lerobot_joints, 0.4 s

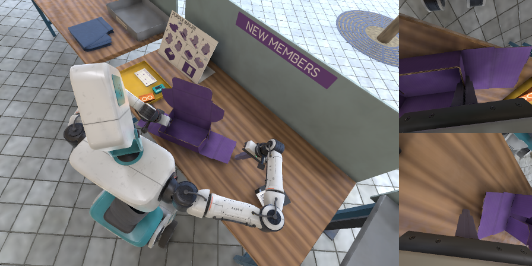R joints 86 79 -87 94 -66 84 -169, 417 -371 25, -3 42 -91, -4 91 42, 0. L joints 89 33 -91 132 -117 89 -75, 401 72 28, 43 -8 -90, -5 99 -12, 2. Torso joints 224. Base. Camera -86 -295 986, 48 16 -86, 47 -88 10
{"right_j1.pos": 85.8, "right_j2.pos": 78.6, "right_j3.pos": -86.7, "right_j4.pos": 94.2, "right_j5.pos": -66.4, "right_j6.pos": 84.4, "right_j7.pos": -168.7, "right_grip.pos": 0, "left_j1.pos": 89.4, "left_j2.pos": 32.8, "left_j3.pos": -91.0, "left_j4.pos": 132.3, "left_j5.pos": -117.0, "left_j6.pos": 88.8, "left_j7.pos": -75.4, "left_grip.pos": 2, "t1.pos": 223.8, "forward.pos": 0.0, "left.pos": 0.0, "turn_left.pos": 0.0}

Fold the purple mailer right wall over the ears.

{"right_j1.pos": 85.5, "right_j2.pos": 77.8, "right_j3.pos": -86.4, "right_j4.pos": 97.5, "right_j5.pos": -67.0, "right_j6.pos": 82.8, "right_j7.pos": -164.8, "right_grip.pos": 0, "left_j1.pos": 89.1, "left_j2.pos": 33.1, "left_j3.pos": -91.3, "left_j4.pos": 132.3, "left_j5.pos": -117.4, "left_j6.pos": 88.5, "left_j7.pos": -75.6, "left_grip.pos": 0, "t1.pos": 223.5, "forward.pos": -0.2, "left.pos": 0.0, "turn_left.pos": 0.0}
